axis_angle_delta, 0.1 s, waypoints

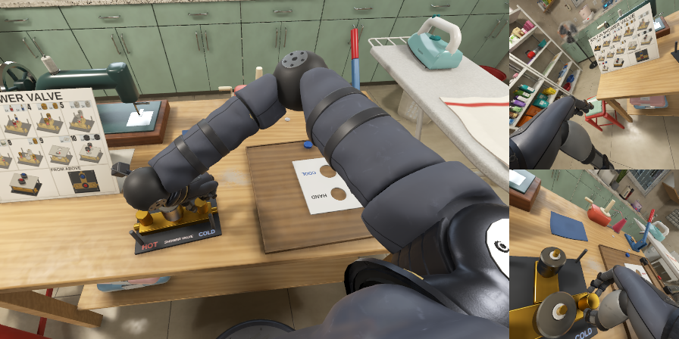R 471 -79 78, 0 0 -100, 54 -84 0, 28, tips 14 24 125, 24 66 126, 4 67 126, -10 42 57, -22 42 51. L 291 466 314, 0 0 -100, -98 -18 0, 96, tips 15 12 123, 21 -106 124, 4 -106 125, -13 -107 122, -28 -104 102. Base. Head -30 50. Camera 117 -38 593, 56 -32 -77, -50 -87 0

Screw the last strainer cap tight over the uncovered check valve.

right position: 0.0 -0.1 0.1; rotation: 0.01 0.00 1.00 12.5; gripper: 3.3; thumb: -0.1 -0.2 0.0; index: 0.0 0.4 0.0; middle: 0.1 0.3 0.0; ring: 0.0 -0.1 0.2; little: 0.0 -0.1 0.2
left position: 0.0 0.0 0.0; rotation: 0.04 -0.63 -0.77 0.6; thumb: 0.0 0.0 0.0
base: 0.0 0.0 0.0
head: 0.4 0.0
